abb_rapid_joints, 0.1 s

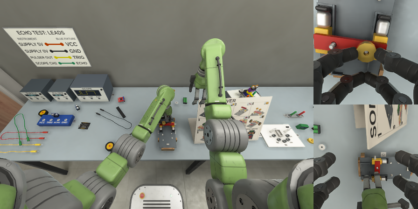R joints 1 9 94 15 73 -163 -108, 552 -210 1089, 0 0 -100, -100 -1 0, 74, tips 18 -45 146, 18 45 147, -18 45 147, -18 -45 147. L joints -28 13 49 39 44 -125 -11, 530 -45 879, 0 0 -100, -12 99 0, 17, tips 18 17 145, 18 -16 145, -18 -6 145, -18 3 146. Torso joints 739. Base. Head 0 52. Camera 110 -2 1579, 62 0 -79, 0 -100 0
T_ROB_R: MoveAbsJ [1.2,9.0,93.6,15.4,73.4,-163.3,-108.2], vmax, fine, tool0;
T_ROB_R: g_MoveTo 74.2;
T_ROB_R: Set_thumb [18.5,-45.2,146.4];
T_ROB_R: Set_index [18.4,44.9,147.0];
T_ROB_R: Set_middle [-18.4,45.2,146.9];
T_ROB_R: Set_ring [-18.4,-44.6,146.9];
T_ROB_L: MoveAbsJ [-28.3,12.5,49.0,39.0,44.0,-125.0,-11.1], vmax, fine, tool0;
T_ROB_L: g_MoveTo 17.1;
T_ROB_L: Set_thumb [18.2,16.9,144.9];
T_ROB_L: Set_index [18.4,-16.2,145.1];
T_ROB_L: Set_middle [-18.4,-5.6,145.3];
T_ROB_L: Set_ring [-18.4,3.4,145.9];
Set_torso [739.0];
Set_base [0.0,0.0,0.0];
Set_head [0.0,51.7];

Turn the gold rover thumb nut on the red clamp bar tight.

T_ROB_R: MoveAbsJ [1.2,9.0,93.7,15.3,73.4,-163.3,-108.2], vmax, fine, tool0;
T_ROB_R: g_MoveTo 74.4;
T_ROB_R: Set_thumb [18.4,-44.8,146.4];
T_ROB_R: Set_index [18.4,45.3,147.0];
T_ROB_R: Set_middle [-18.4,44.9,146.9];
T_ROB_R: Set_ring [-18.4,-45.0,146.9];
T_ROB_L: MoveAbsJ [-28.5,12.7,48.1,39.9,44.0,-125.2,-17.8], vmax, fine, tool0;
T_ROB_L: g_MoveTo 2.0;
T_ROB_L: Set_thumb [17.7,-11.9,129.1];
T_ROB_L: Set_index [19.4,24.8,119.0];
T_ROB_L: Set_middle [-18.4,34.0,113.9];
T_ROB_L: Set_ring [-18.4,-37.5,111.3];
Set_base [0.1,0.0,0.0];
